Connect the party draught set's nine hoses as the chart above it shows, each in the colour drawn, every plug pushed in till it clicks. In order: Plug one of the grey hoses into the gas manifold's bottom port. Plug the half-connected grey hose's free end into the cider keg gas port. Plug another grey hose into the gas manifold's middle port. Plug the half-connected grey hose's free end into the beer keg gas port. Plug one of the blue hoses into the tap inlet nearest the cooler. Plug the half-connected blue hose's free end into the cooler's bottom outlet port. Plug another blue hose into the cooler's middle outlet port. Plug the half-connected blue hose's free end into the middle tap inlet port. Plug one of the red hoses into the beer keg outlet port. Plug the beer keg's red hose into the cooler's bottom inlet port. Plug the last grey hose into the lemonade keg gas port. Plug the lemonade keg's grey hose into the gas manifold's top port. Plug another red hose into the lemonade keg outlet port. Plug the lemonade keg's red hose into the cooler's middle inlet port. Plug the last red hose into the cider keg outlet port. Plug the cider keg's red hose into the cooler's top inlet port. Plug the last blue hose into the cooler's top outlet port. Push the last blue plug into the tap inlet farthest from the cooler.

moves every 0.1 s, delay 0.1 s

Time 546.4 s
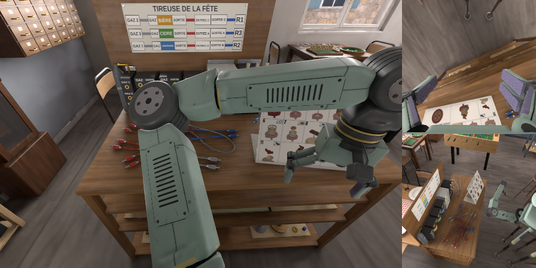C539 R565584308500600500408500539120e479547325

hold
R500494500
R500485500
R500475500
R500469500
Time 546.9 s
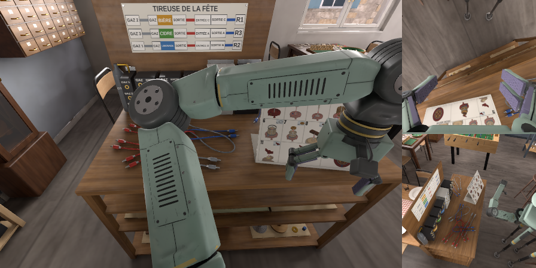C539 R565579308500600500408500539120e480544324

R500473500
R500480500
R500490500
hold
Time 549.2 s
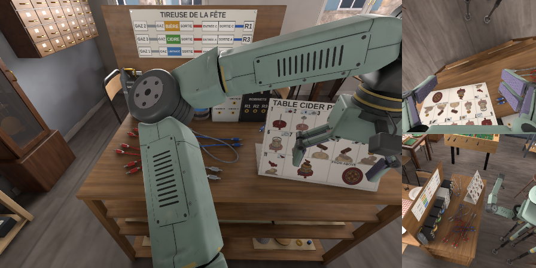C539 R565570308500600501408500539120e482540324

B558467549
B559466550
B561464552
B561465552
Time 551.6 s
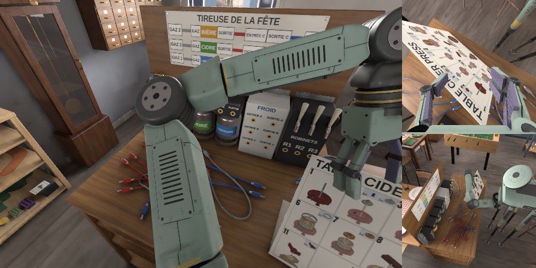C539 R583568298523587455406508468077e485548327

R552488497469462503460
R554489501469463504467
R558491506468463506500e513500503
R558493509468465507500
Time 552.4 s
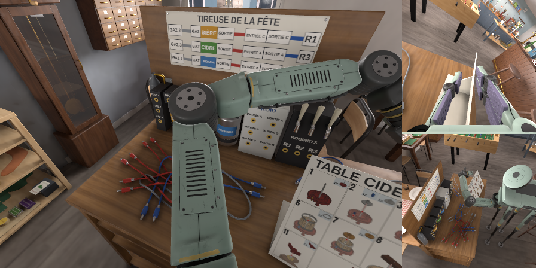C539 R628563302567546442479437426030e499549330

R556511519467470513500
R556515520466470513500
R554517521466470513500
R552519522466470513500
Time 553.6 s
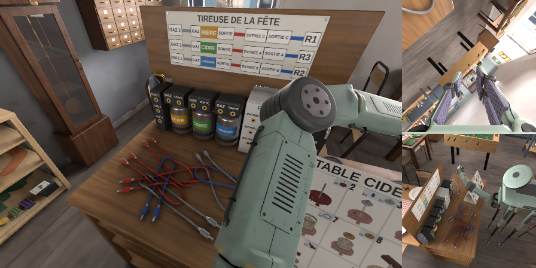C539 R689581329595532497524434571030e544542317

R534490524469465491500e541498467
R529486523470465489500e535509475
R519493522471466490500e527521488
R508501520471466492500e522530497
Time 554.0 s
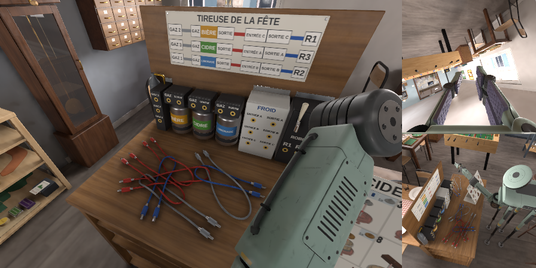C539 R704577340591527532472480594030e563544304

R492513520469464495500e515534504
R476523520468464499500e510529505
R461530516467464502500e504515503
R452532508468465504500e500503501
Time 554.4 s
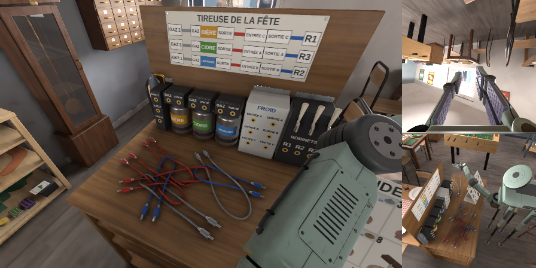C539 R699583348569544558430519569030e567555305

R446533500468465505500e497498502
R444532493469465504500e495498504
R444531487469464503500e494499506
R444529483470462502500e492501508
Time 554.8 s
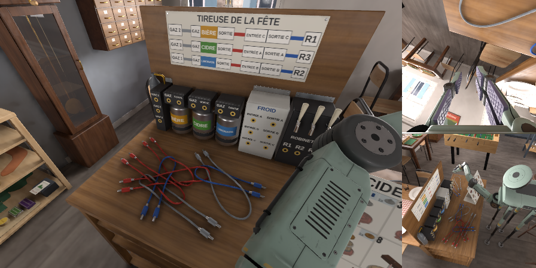C539 R677596348537573557408535515030e564554308

R448526480473461502500e493503507
R450525480476459502500e494505507
R454523481478457502500e495505506
R455522483480455502500
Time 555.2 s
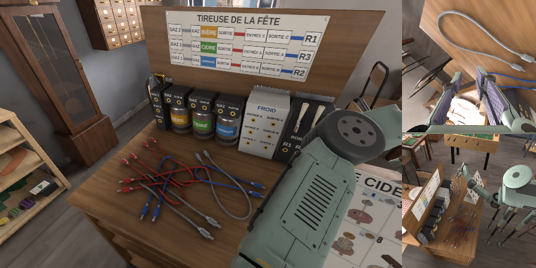C539 R656607340509592539417528452030e560555311

R458520485483456503500
R460520488485456505500e491507508
R466517492488460505500e494505507
R472514496491466505500e494507507
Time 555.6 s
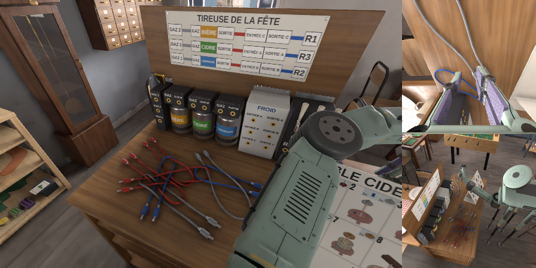C539 R639615335488598515462509408030e557558315

R478512498494474505500e495506505
R484510499495480504500e497495500
R492505500497489502500e499490497
R497501500499495501500
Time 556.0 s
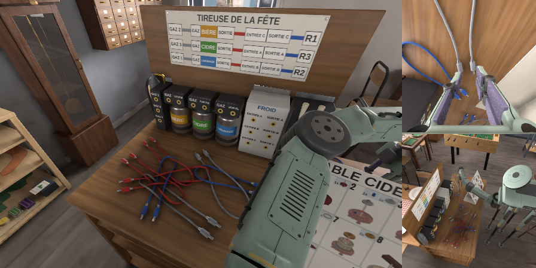C539 R631619334479598501496500400030e555557316

hold
hold
hold
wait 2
Re500495498
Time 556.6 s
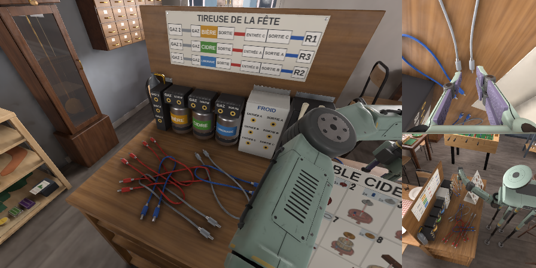C539 R631620334479598500497500400030e555556316

Re501489495
Re503483491
Re504482489
Re504481487
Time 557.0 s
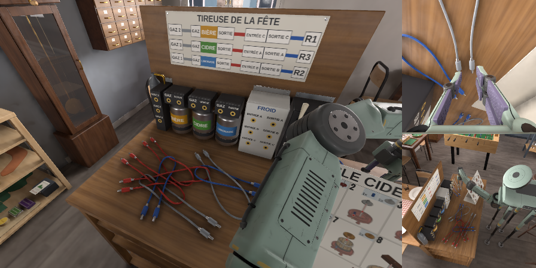C539 R631620334479598500497500400030e556553314

Re505482487
Re505484487
hold
hold
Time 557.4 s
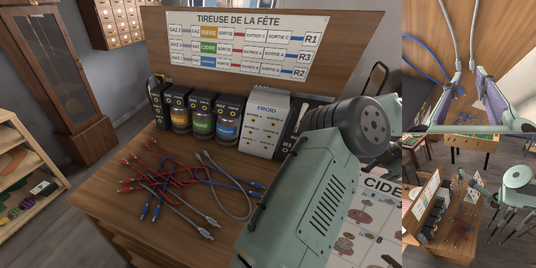C539 R631620334479598500497500400030e558545308

hold
R500505498500501500500
R501511496
R501519495500501500500e499509505
R501524496500501500500e498515509
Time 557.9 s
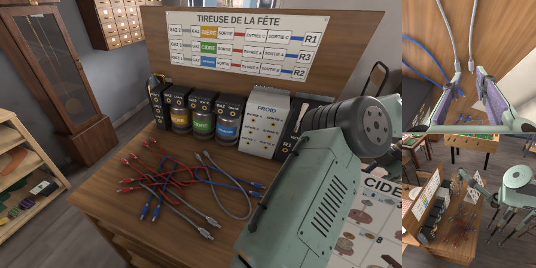C539 R631623333479598501496500400030e559547309

R501528498e498520511
R501527499e497520510
R501521500e498518508
R500515500e499512505
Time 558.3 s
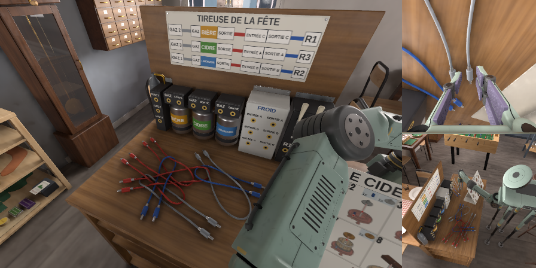C539 R632634332479598501495500400030e558555313

Re498506503
R500503500
hold
hold
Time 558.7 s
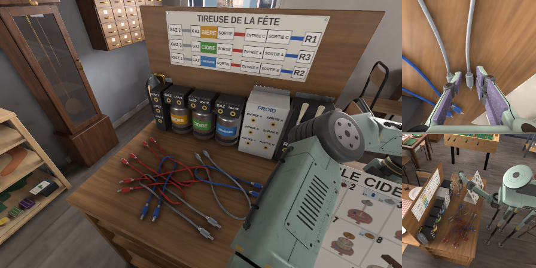C539 R632636332479598501496500400030e558557314

R500502500500500500470
hold
hold
R500502501501500500500
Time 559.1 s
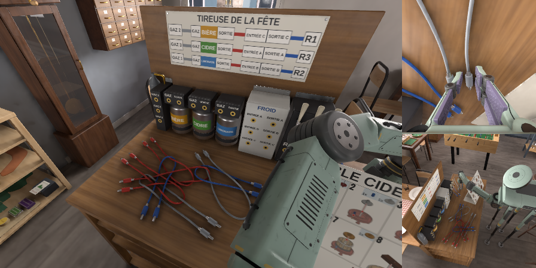C539 R632636332479598500495499400019e558557314

hold
hold
hold
hold
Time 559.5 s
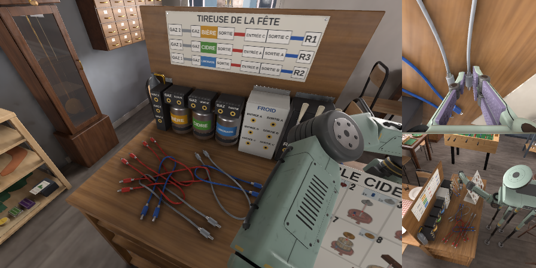C539 R632636332480598501495500400015e558556314

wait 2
R499497501
R498492501500501500500
R497480500500503500500
R496470500501505500500
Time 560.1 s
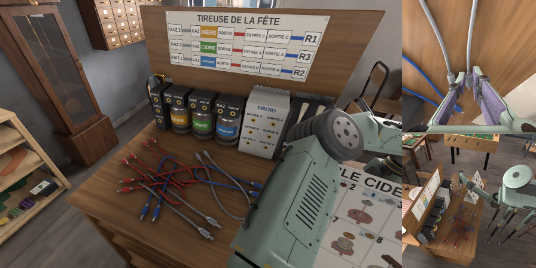C539 R631634332480598501494500400015e557554314

R496465500502511500500
R495467500502517500500e489484501
R495470500502521500500e487488503
R494472500503524501500e486492505
